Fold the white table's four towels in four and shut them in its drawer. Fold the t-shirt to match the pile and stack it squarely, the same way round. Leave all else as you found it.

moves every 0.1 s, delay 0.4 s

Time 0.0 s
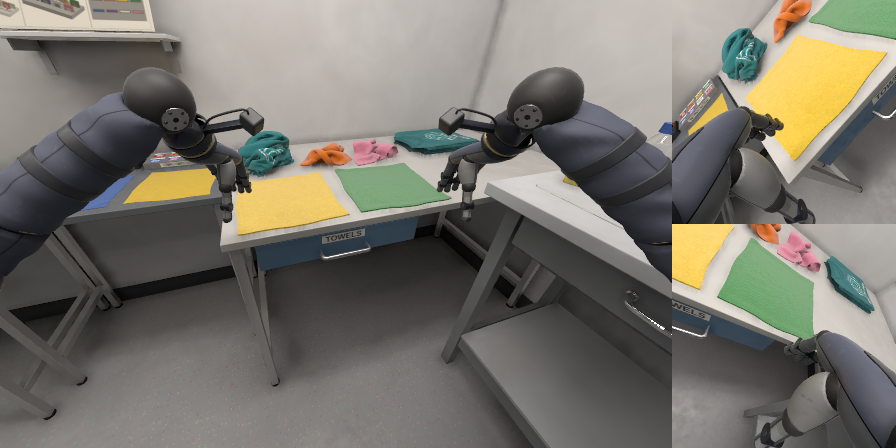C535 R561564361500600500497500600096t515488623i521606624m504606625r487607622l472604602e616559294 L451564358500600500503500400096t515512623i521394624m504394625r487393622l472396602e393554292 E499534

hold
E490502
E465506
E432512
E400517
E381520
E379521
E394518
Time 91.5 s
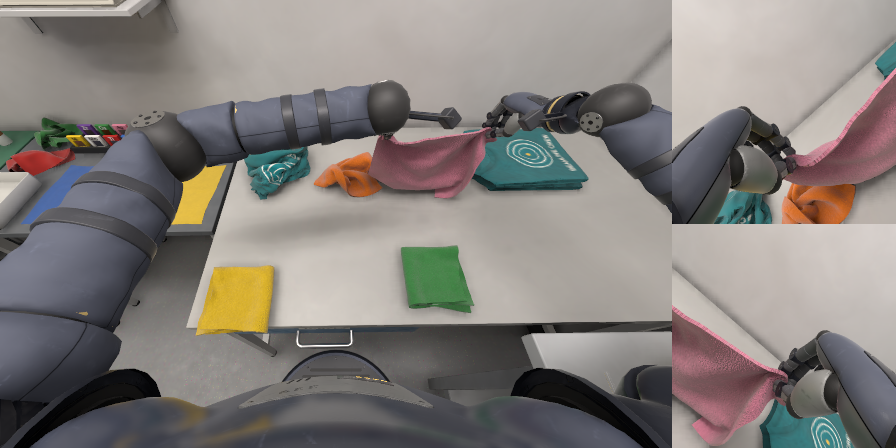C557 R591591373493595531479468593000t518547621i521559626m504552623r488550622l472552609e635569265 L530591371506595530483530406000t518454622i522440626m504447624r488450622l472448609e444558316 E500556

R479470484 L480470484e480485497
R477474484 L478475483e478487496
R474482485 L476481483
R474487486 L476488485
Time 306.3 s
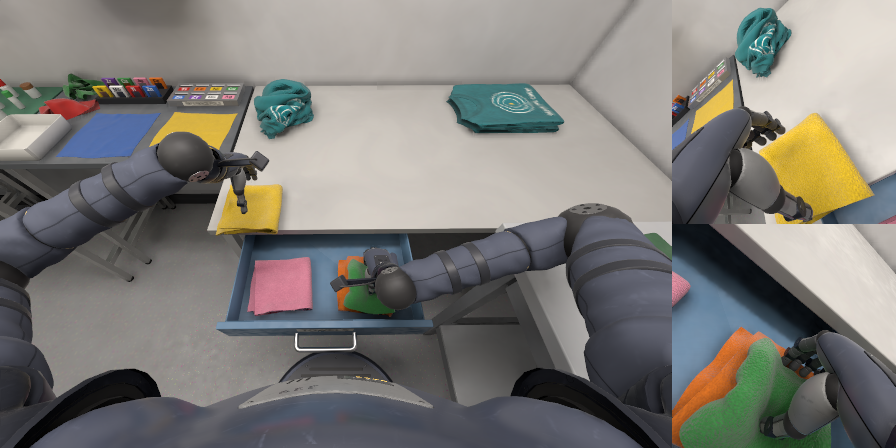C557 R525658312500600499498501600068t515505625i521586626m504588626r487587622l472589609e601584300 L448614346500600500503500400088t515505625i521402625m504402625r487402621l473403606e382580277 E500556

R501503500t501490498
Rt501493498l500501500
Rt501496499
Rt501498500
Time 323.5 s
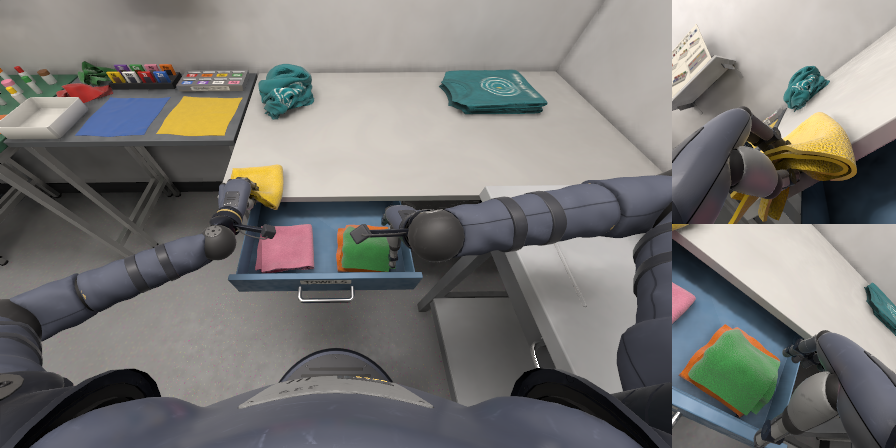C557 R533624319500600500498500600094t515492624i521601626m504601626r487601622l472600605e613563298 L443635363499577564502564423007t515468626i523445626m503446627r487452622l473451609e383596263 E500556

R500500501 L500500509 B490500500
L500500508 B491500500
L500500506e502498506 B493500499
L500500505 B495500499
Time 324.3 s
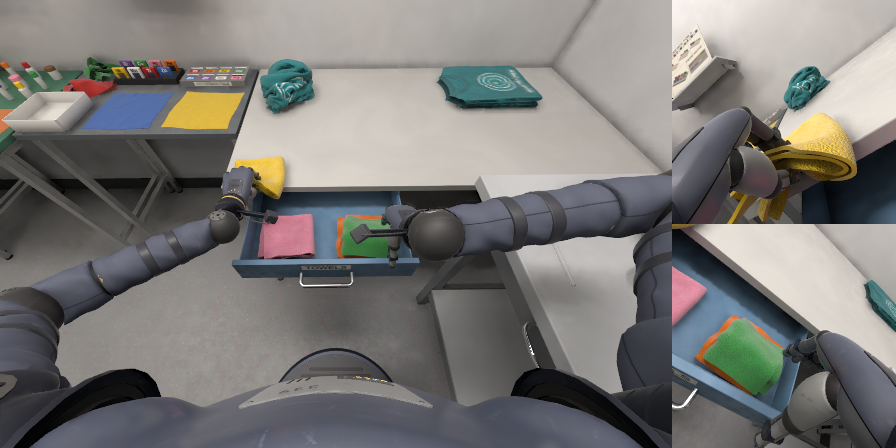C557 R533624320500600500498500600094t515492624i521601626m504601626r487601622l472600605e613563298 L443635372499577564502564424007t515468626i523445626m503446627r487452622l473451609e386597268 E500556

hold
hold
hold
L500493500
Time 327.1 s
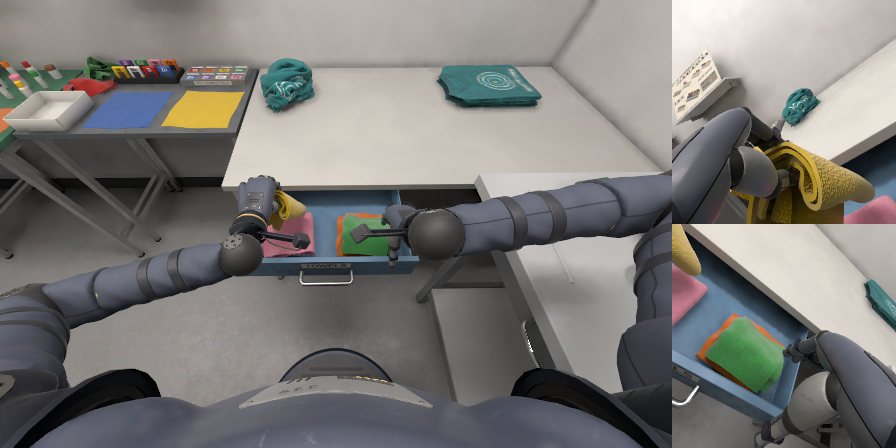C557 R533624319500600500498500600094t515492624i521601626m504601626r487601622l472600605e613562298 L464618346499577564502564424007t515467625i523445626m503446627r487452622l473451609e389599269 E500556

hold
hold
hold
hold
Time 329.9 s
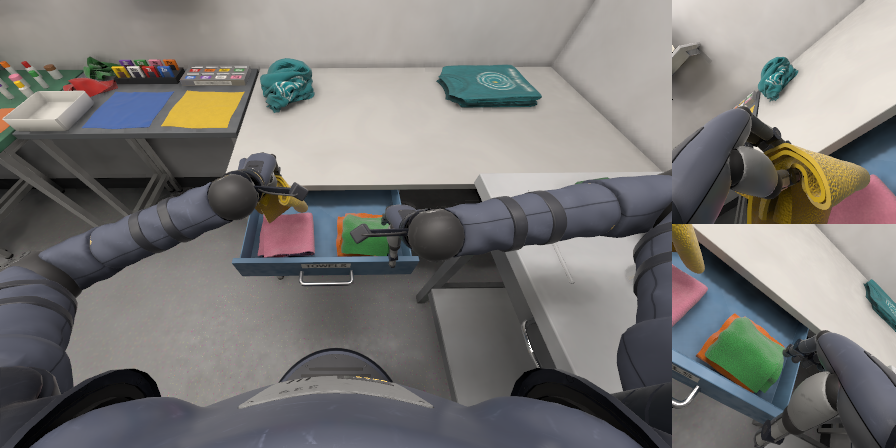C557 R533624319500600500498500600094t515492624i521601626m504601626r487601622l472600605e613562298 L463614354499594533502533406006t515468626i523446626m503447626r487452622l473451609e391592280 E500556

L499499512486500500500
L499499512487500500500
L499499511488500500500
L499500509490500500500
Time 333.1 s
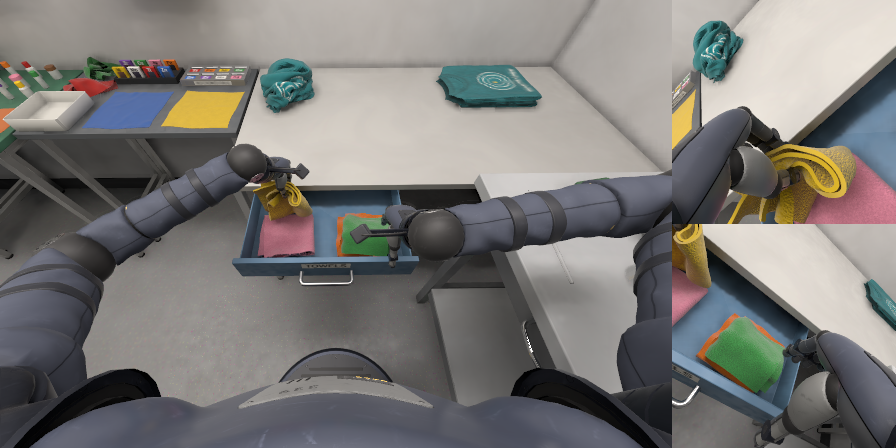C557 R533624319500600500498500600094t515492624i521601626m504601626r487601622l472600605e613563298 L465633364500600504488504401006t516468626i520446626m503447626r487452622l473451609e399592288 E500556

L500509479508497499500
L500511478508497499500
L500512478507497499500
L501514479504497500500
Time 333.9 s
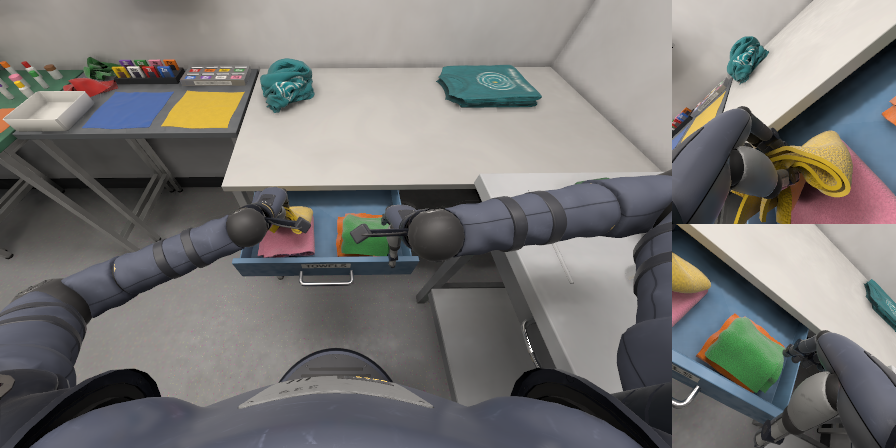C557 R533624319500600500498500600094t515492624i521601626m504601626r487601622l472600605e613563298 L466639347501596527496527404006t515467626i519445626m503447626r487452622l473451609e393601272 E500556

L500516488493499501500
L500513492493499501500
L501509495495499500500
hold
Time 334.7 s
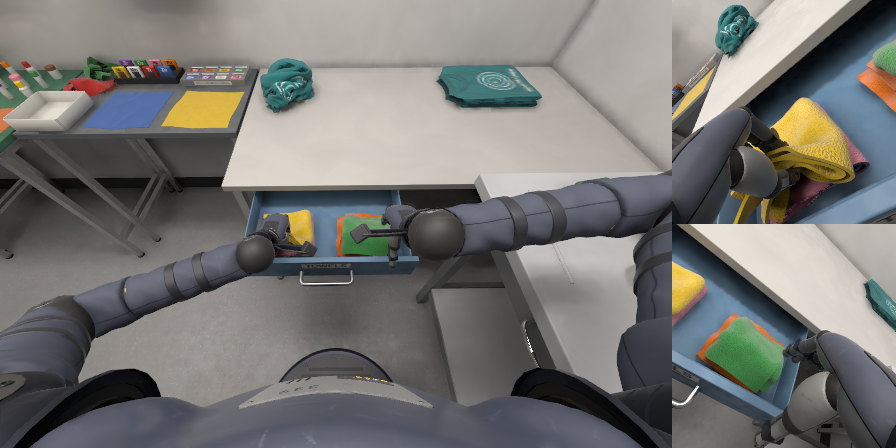C557 R533624319500600500498500600094t515492624i521601626m504601626r487601622l472600605e613563298 L466652336499598517502517402006t515467626i519445626m503447626r487452622l473451609e394606267 E500556

hold
L500499500i501514495
Lt502479493i501510496m501505497r500498500l499497500
L500498500499500500500t501493497i501498499m501495499r500492500l498489501
L500497500498500500500t500495499m500497499r501493499l500491500
L500497500498500500500t500505499i500490499m500489499r500481501l500483500
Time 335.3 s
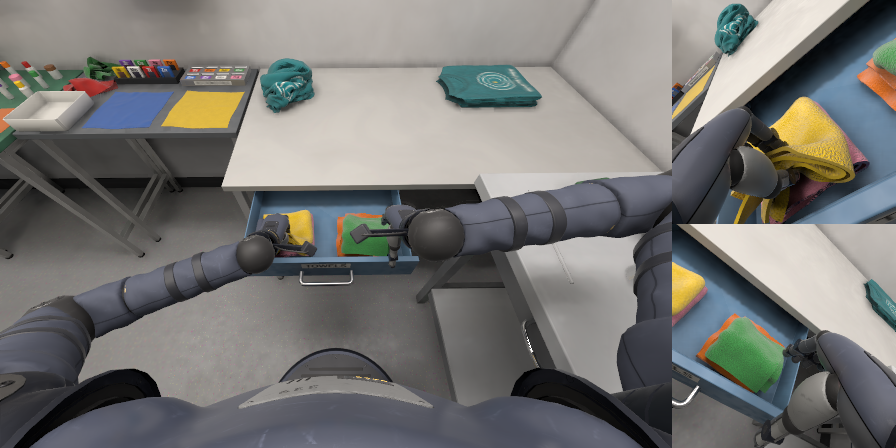C557 R533624319500600500498500600094t515492624i521601626m504601626r487601622l472600605e613563298 L466652336499598517502517402006t515467626i519445626m503447626r487452622l473451609e394606267 E500556

L500497500497500500500t499500499i500496499m500495499r500493500l501495499
L500496500t499508498i499488499m501487499r500488500l501492500
L501495501498500500500t499504499i499496500m500496500r500498499
L500494501497500500500t500512499i500491500m500491500r500490500l500490500
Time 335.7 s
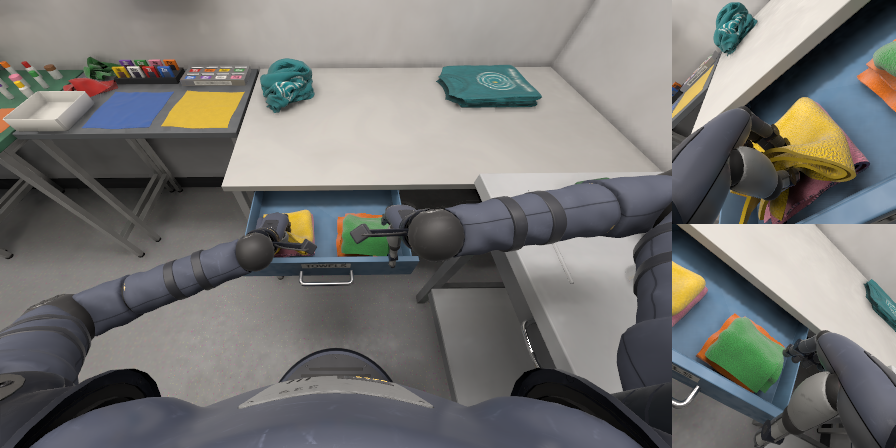C557 R533624319500600500498500600094t515492624i521601626m504601626r487601622l472600605e613563298 L466651336499599516502516401011t515468625i521441626m504442626r488445621l472442610e394606268 E500556

L500493500t500505500i500497500m500498500r500495500l500493500
L500492499498500500500t501509500i500492500m500492500r500490500l500489499
L500491499498500500500t500503500i500496500m500496500r500495500l500494500
L500489499t500507500i500492500m500492500r500492500l500492500
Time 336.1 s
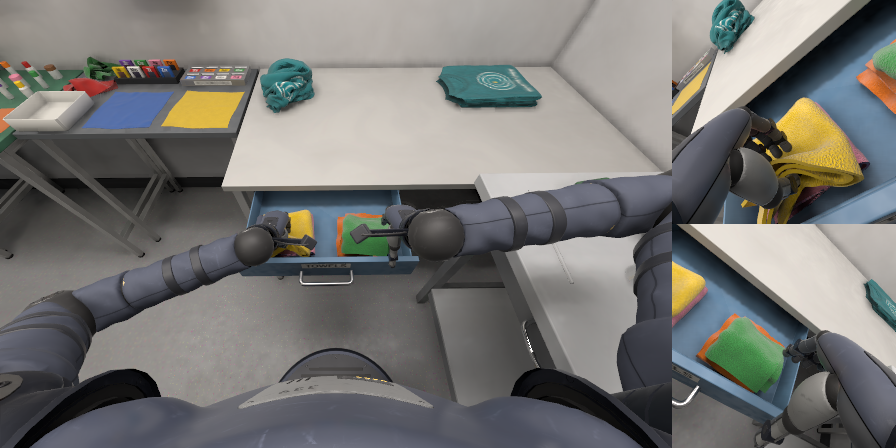C557 R533624319500600500498500600094t515492624i521601626m504601626r487601622l472600605e613563298 L466649336500599512502512401027t514474624i521431625m504431625r487433622l473433610e394605269 E500556

L500486498t500503500i500497500m500496500r500496500l500496500
L500483496t500507500i500494500m500493500r500493500l500494500
L500481494e497492505
L500478491499500500500r500497500
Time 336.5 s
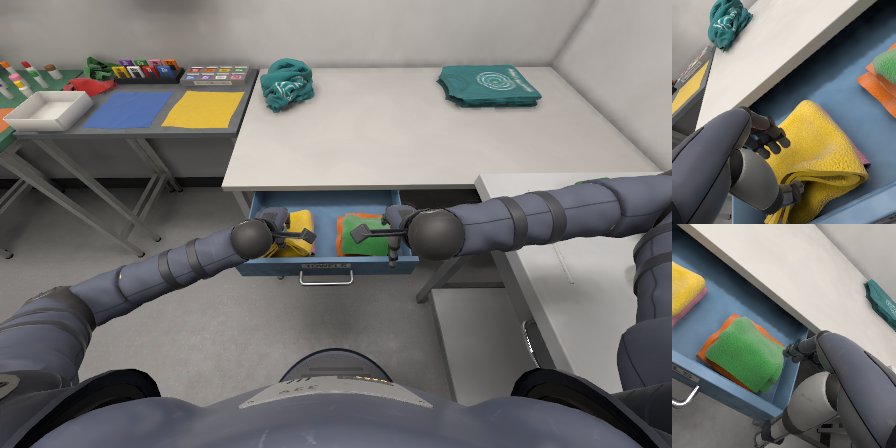C557 R533624319500600500498500600094t515492624i521601626m504601626r487601622l472600605e613563298 L466646335500600509502509400042t515482624i521424625m504424625r487424622l473422609e394604270 E500556

L500476489
L500479489
L500483491
L500490495
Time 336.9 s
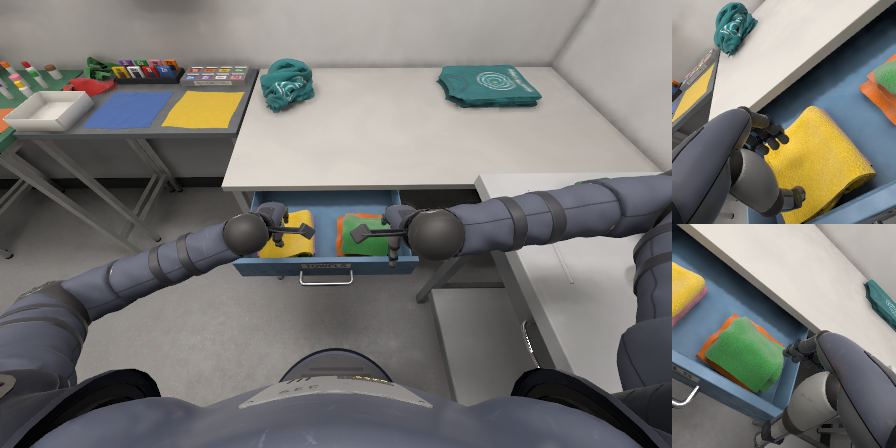C557 R533624319500600500498500600094t515492624i521601626m504601626r487601622l472600605e613563298 L466638333500600509502509400056t515489624i521418625m504417625r487417622l473415609e393602272 E500556

hold
hold
hold
R499500502499497500500t500502501i500501500
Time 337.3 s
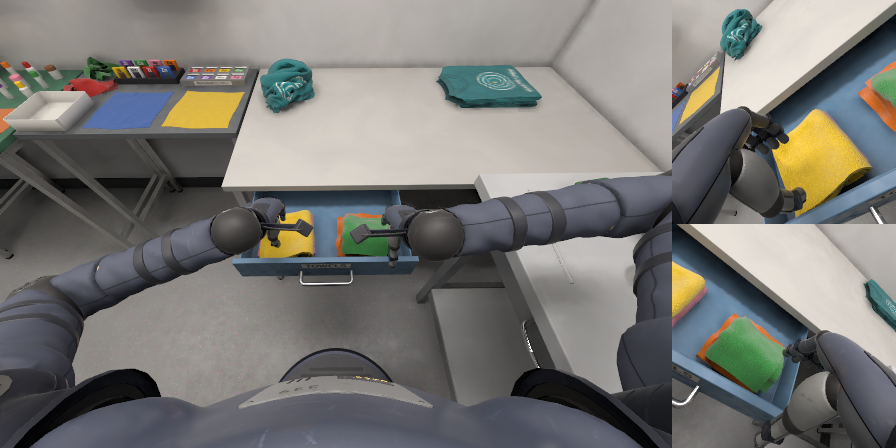C557 R533625319500600500498500600094t515492624i521601626m504601626r487601622l472600605e613563298 L466630329500600509502509400057t515489624i521418625m504417625r487417622l473415609e392600273 E500556

R498500504499493500500t500507502i500498501m500498500r500499500l501500500
R497499506498490499500t500501500i499500500m500500499
R496499507498487499500t500506501i500498500m500499500r500498500l500499501
R496499508498486499500t500498499i500500499m500498500r500498500
R496500508497486499500t500501500i500501500r500497500l500498501
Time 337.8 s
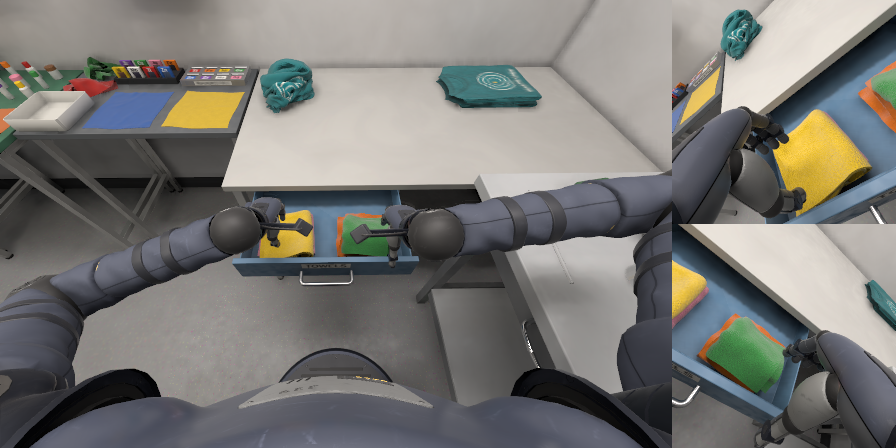C557 R532625320500600499496500600094t515492624i521601626m504601626r487601622l472600605e614562298 L466629329500600509502509400057t515489624i521418625m504417625r487417622l473415609e392600273 E500556

R495500508497486499500t500505501i500498501m500496500
R494500508498486499500t500501499i500496500r500498500
R494500508498486499500t500501500i500498500m500499500
R494499508497487500500t500497499i500503499m500498500r500498500l500498501e497489503
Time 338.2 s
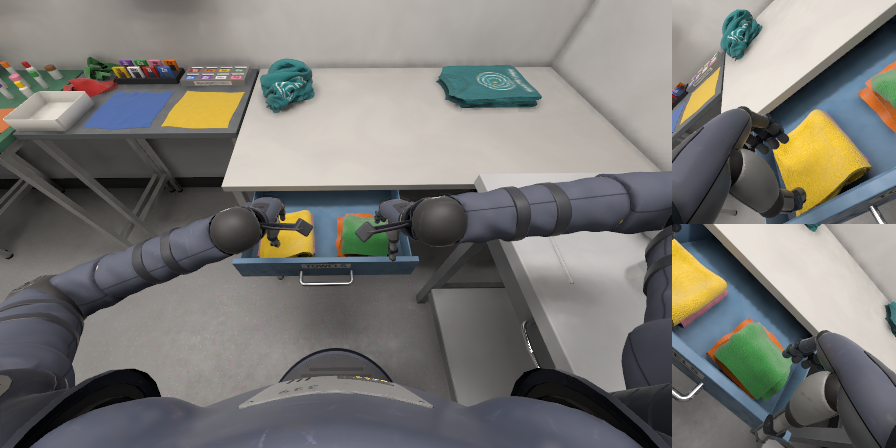C557 R531624323502600497478504598087t515498626i521599626m504600625r487599622l472599605e615560296 L466629329500600509502509400057t515489624i521418625m504417625r487417622l473415609e392600273 E500556

R494499508497487500500t500500499i500505498e498489503
R494500508498486499500i500501498m500497500r500497500l500498501
R494500508498486499500t500502499i500497498
R493500509497486499500t500503501i500504499m500498500r500497500l500498501
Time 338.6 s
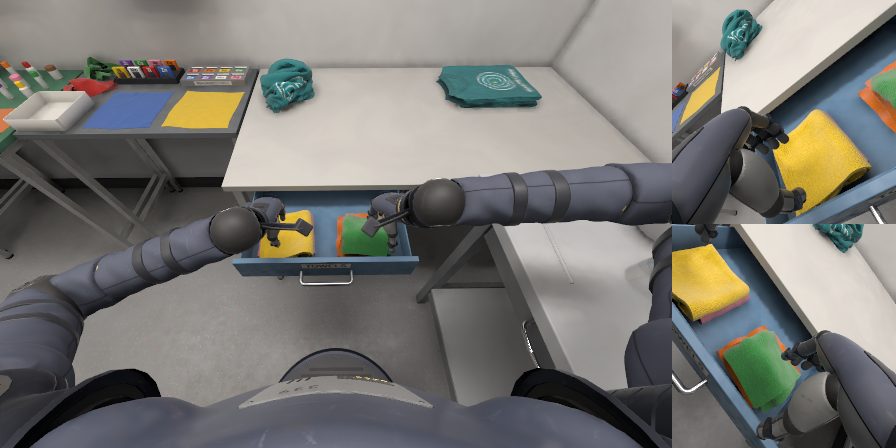C557 R528625326505600493458508590081t515499625i521594627m504596625r488597622l473597606e615557297 L466629329500600509502509400057t515489624i521418625m504417625r487417622l473415609e392600273 E500556

R492500509498486498500t500502500i500503499
R492501509498486498500t500503500i500497499m500498500r500498500l500498501
R491502509498487498500m500498500
R489502510499487497500t500502500i500497500m500497500r500498500l500498501
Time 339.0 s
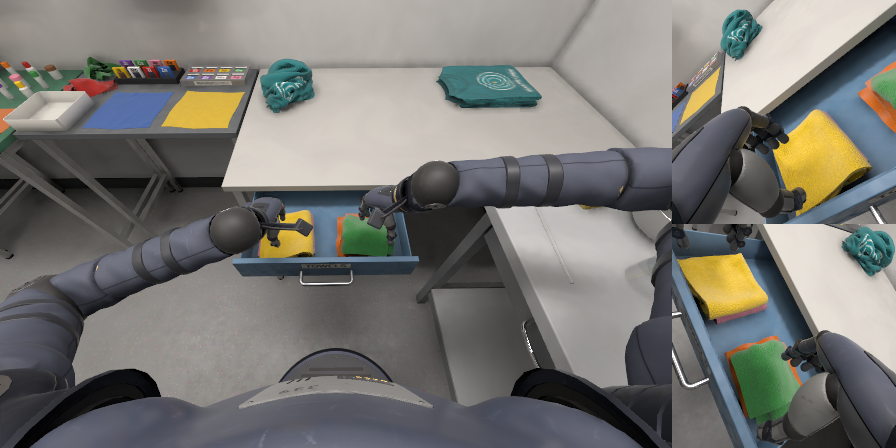C557 R526624329508599491440512579080t515499624i521594626m504594625r488594622l473595607e614554298 L466629329500600509502509400057t515489624i521418625m504417625r487417622l473415609e392600273 E500556

R488503511499486497500t500502500m500499500
R488504511499486497500t500508500i500496501m500498500r500497500l500498501
R488505511499486497500t500501500i500499500m500499500r500498500
R488506511499486498500t500506500i500497500m500497500r500498500l500498501
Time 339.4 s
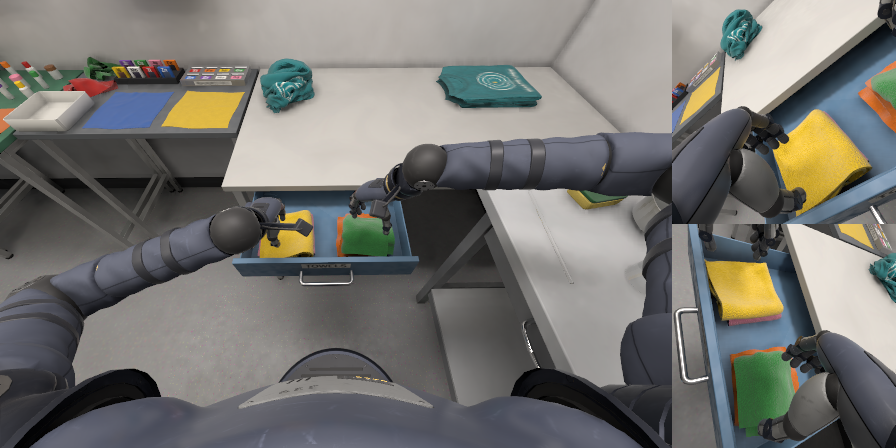C557 R522625333513599489425517564075t515503624i521593625m504592625r488592622l472593608e609552302 L466630329500600509502509400057t515489624i521418625m504417625r487417622l473415609e392600273 E500556

R489508510499486498500t500499500i500500499
R490509509499487497500t500501500i500497500m500497500r500498500l500498500e481504510
R491509508499487497500t500499500i500496500r500498500l500499500e482503509
R492510506498486497500t500504500i500499500r500497500l500498500e482507508
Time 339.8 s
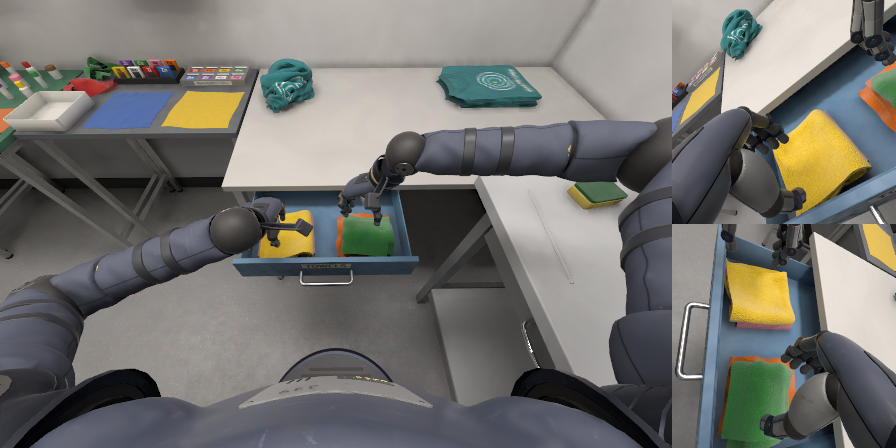C557 R517627338520598491414522546067t515508625i521590626m504590625r488589622l472591609e601552307 L466630329500600509502509400057t515489624i521418625m504417625r487417622l473415609e392600273 E500556

R493511505498486497500t500501500i500498500m500498500l500499500e483510507
R495513504499486498500t500503500r500498500l500498500e485508506
R497519502499487497500t500509500i500495500m500496500
R498524501500489497500t499500500i501500500m500499500r500498500
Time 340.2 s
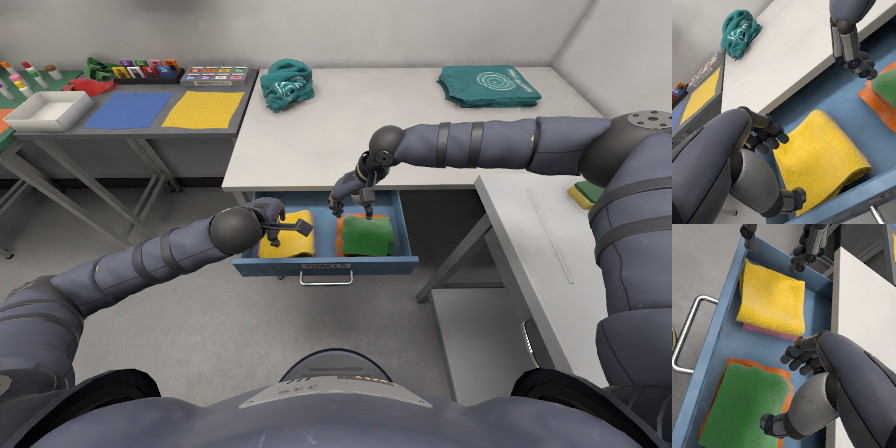C557 R512630342526596494408526527065t515508625i521588626m504587625r488588622l473588609e593554312 L466630329500600509502509400057t515489624i521418625m504417625r487417622l473415609e392600273 E500556

R499534499500492497500t500505500i500497500m500498500r500499500
R500540499500494498500t500495500i500499500m499500500
R500534500t500497500
R501522500
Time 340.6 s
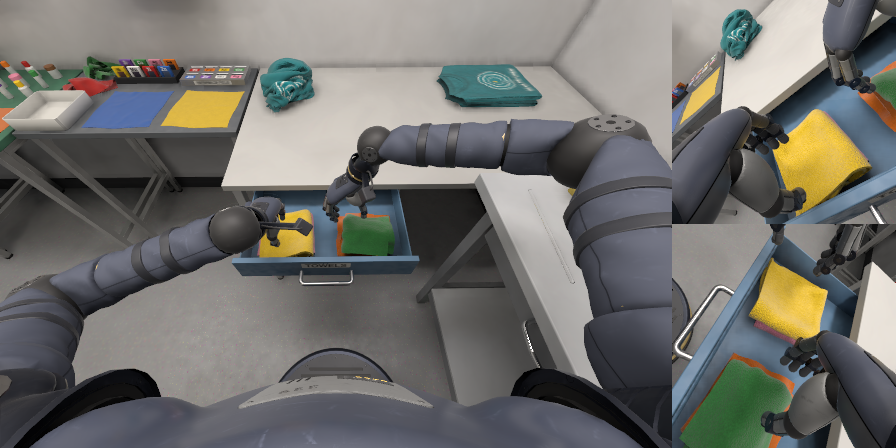C557 R510637344532595498405532505055t515514625i521585626m504584625r488585622l473586609e585559314 L466629329500600509502509400057t515489624i521418625m504417625r487417622l473415609e392599274 E500556

R500511500
Rm501500500
hold
hold
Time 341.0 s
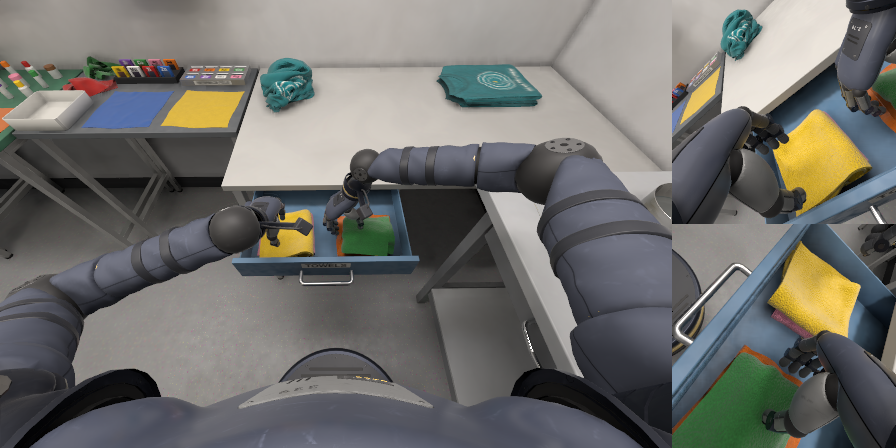C557 R510651344534594500406534498057t515512625i521584626m504583625r488584622l473586609e581567314 L466629329500600509502509400057t515489624i521418625m504417625r487417622l473415609e392599274 E500556

R502501500t500502500i500499500m500499500r500494500l500494500
R503501500t500506500i500497500m500498500
R503502499t500504500i500495500m500495500r500496500l500496500
R502501499t500504500m500495500r500496500l500497500
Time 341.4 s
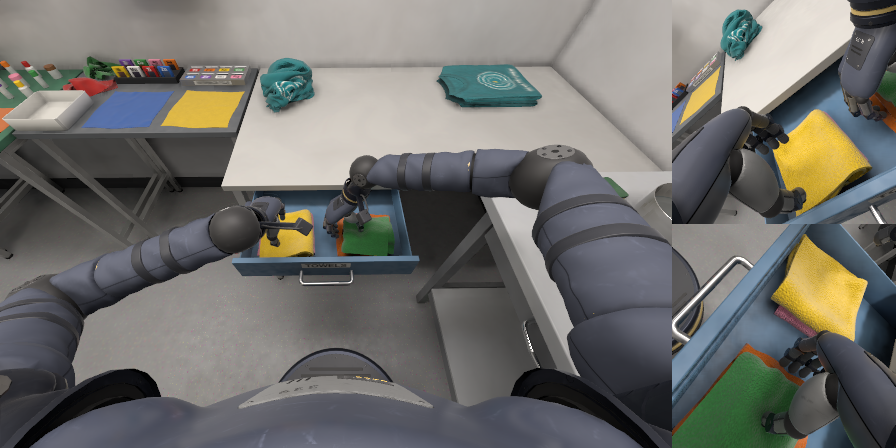C557 R510654344534594501406534498058t515510625i521584626m504583625r488584622l473586609e581569314 L466629329500600509502509400057t515489624i521418625m504417625r487417622l473415609e392599274 E500556

R502501500t500504500i500495500m500495500
R502501500t500503500i500498500m500499500r500496500l500496500
R503501500t500508499i500496499m500498499r500496500l500496500e501497500
R503501500t500505500i500494500m500495500r500495500l500495500
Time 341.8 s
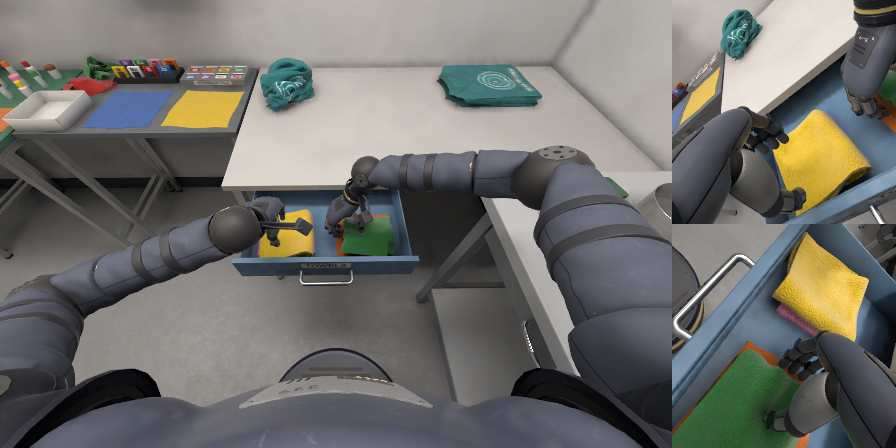C557 R511655344534594501406534498051t515514625i521580626m504580625r488579622l473581609e581569314 L466629329500600509502509400057t515489624i521418625m504417625r487417622l473415609e392599274 E500556

R502500500
R502501500t500504500i500496500m500496500r500495500l500495500
R503501500t500505500i500495500m500495500
R503501500t500505500i500495500m500495500r500495500l500495500
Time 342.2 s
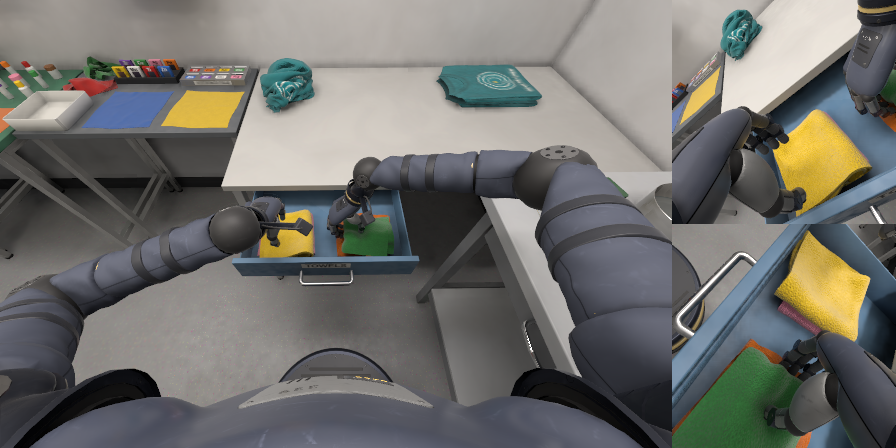C557 R512655344534594501406534498042t515519624i521576625m504577625r488574622l472576609e582569314 L466629329500600509502509400057t515489624i521418625m504417625r487417622l473415609e392600274 E500556

R503501500t500505500i500495500m500495500
Rt500506500i500495500m500495500r500495500l500495500
R502501500t500506500i500495500m500495500
R503501500t500507500i500495500m500495500r500495500l500495500
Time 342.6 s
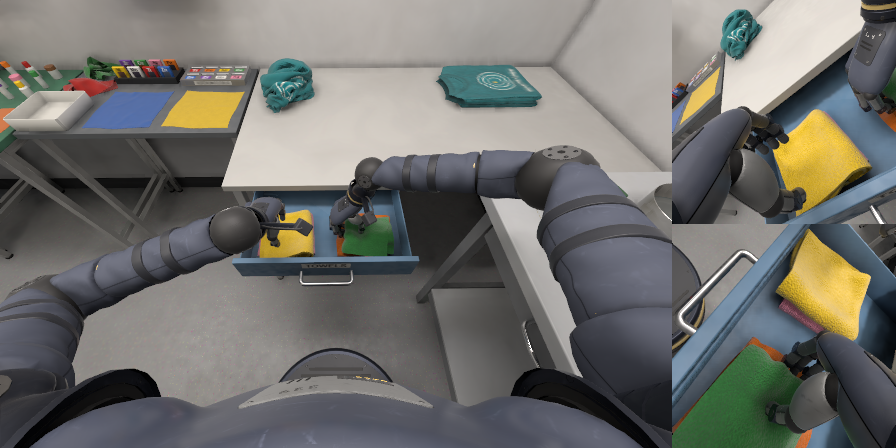C557 R513655344534594501406534498033t515522625i521569625m504571625r488569622l472571609e583569314 L466629329500600509502509400057t515489624i521418625m504417625r487417622l473415609e392600274 E500556

R503501500t500507500i500495500m500495500
R503500500t500506498i500497499m500498499r500494500l500494500
Rt501512497i500493498m500497499r500494500l500494500
R501499500t501518494i500490497m500495498
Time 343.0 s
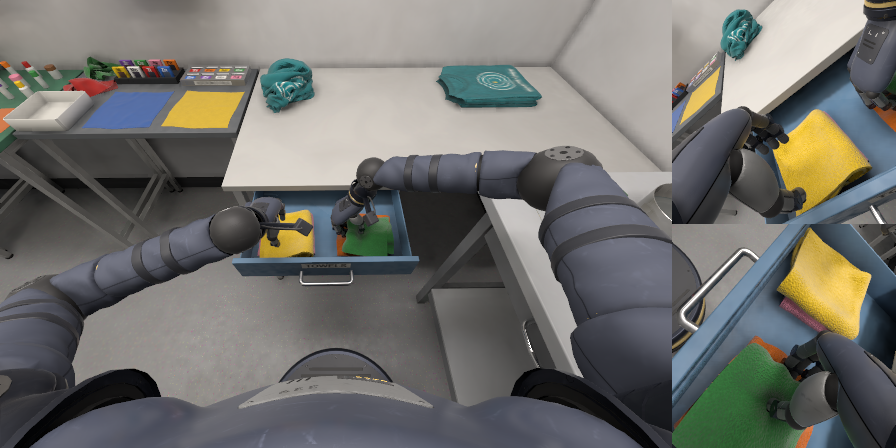C557 R514655344534594501406534498023t515526625i521564626m504565626r488564622l472566609e583569314 L466629329500600509502509400057t515489624i521418625m504417625r487417622l473415609e392600274 E500556

R500498500
R500498500
hold
hold
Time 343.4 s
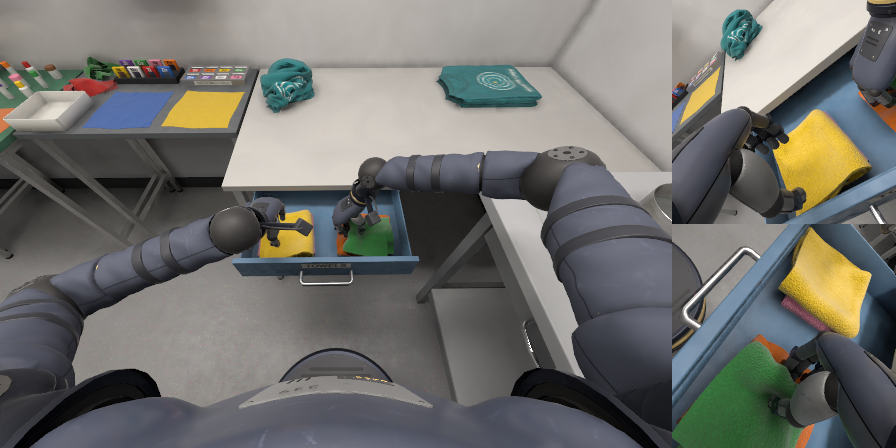C557 R515655344534594501406534498016t515531624i521561625m504562625r488557622l472559609e584568313 L466629329500600509502509400057t515489624i521418625m504417625r487417622l473415609e392600274 E500556

hold
R501495500500500501500
R501488500500500502500
R502482501500500504500
R504478501500500505500
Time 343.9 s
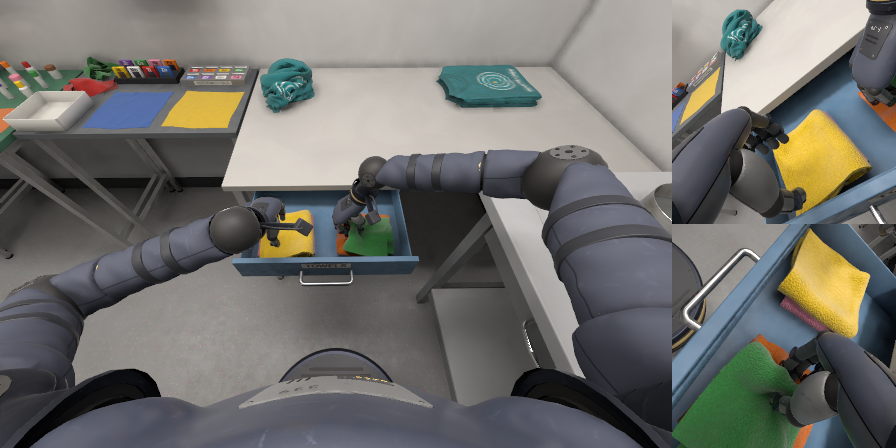C557 R515655344534594501406534498012t515533624i521559625m504561625r488556622l472558609e585568313 L466629329500600509502509400057t515489624i521418625m504417625r487417622l473415609e392600274 E500556

R506477502500500505500
R508478502500500506500e517490494
R510479502500500506500
R513480502500500506500
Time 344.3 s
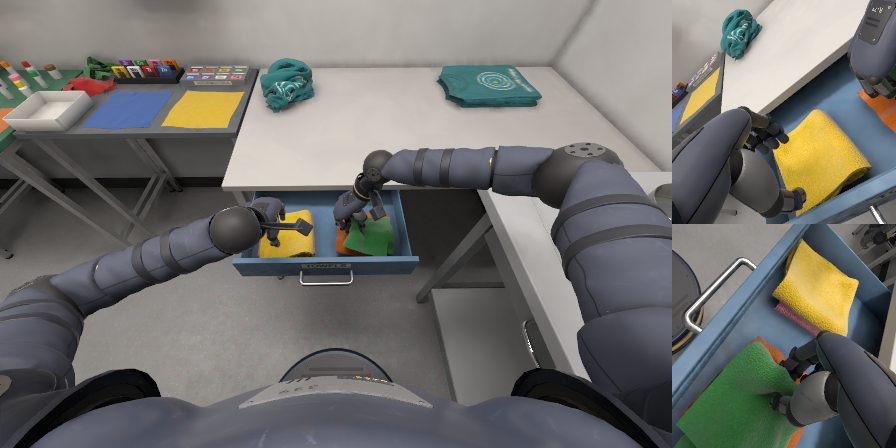C557 R516649345530595501405530498011t515534624i521559625m504561625r488556622l472558609e588566312 L466629329500600509502509400057t515489624i521418625m504417625r487417622l473415609e392599273 E500556

R515481501499500506500
R516481502499500506500
R517482502500500507500
R517483503500500508500
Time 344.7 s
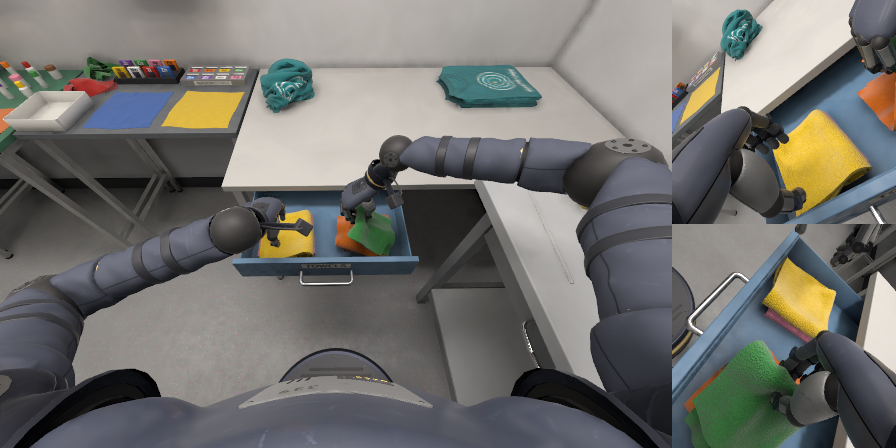C557 R519639346521598501402521498011t515534623i521560625m504561625r488556622l472558609e595563310 L466629329500600509502509400057t515489624i521418625m504417625r487417622l473415609e392600273 E500556

R517484503500500508500
R518485502500500507500
R515488502499500506500
R510492501499500504500
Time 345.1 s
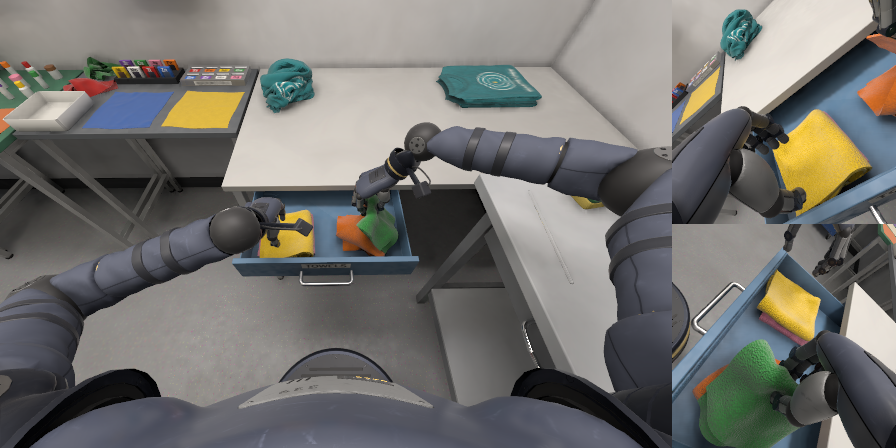C557 R526631347511599501401511498011t515534623i521560625m504561625r488556622l472558609e605562305 L466629329500600509502509400057t515489624i521418625m504417625r487417622l473415609e392600273 E500556

R505497501500500502500
hold
hold
hold
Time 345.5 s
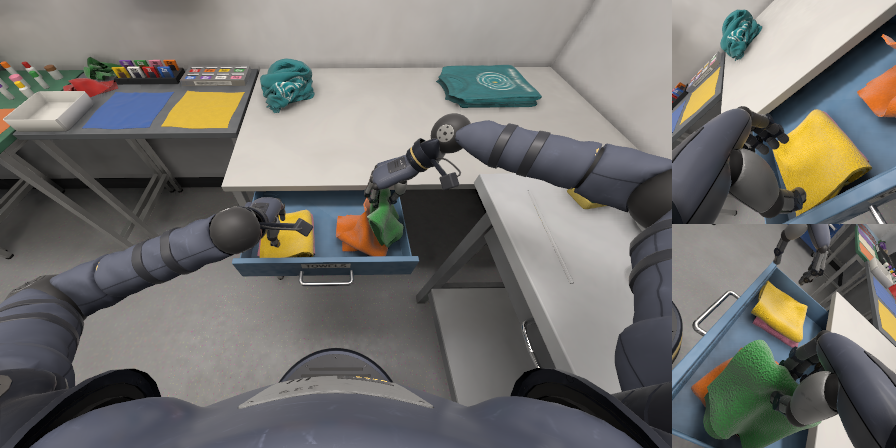C557 R532626348501600500400501498011t515535623i521560625m504561625r488556622l472558609e612562299 L466629329500600509502509400057t515489624i521418625m504417625r487417622l473415609e392600273 E500556

hold
hold
hold
hold
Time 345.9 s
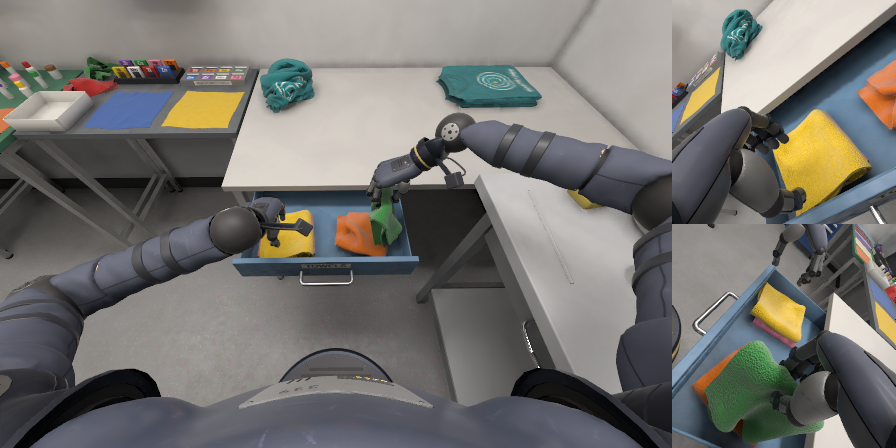C557 R533625348500600500400500498011t515535623i521560625m504561625r488556622l472558609e613563298 L466629329500600509502509400057t515489624i521418625m504417625r487417622l473415609e392600273 E500556

hold
hold
hold
hold
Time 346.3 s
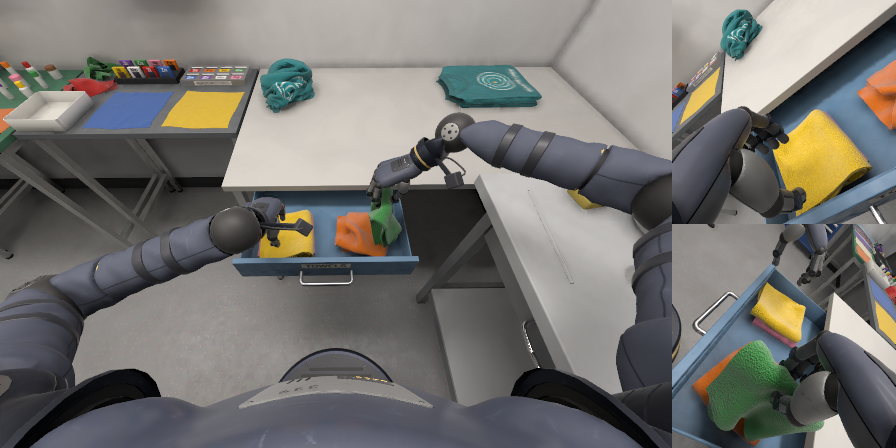C557 R533625348500600500400500498011t515535623i521560625m504561625r488556622l472558609e613563298 L466629329500600509502509400057t515489624i521418625m504417625r487417622l473415609e392600273 E500556

hold
hold
hold
hold
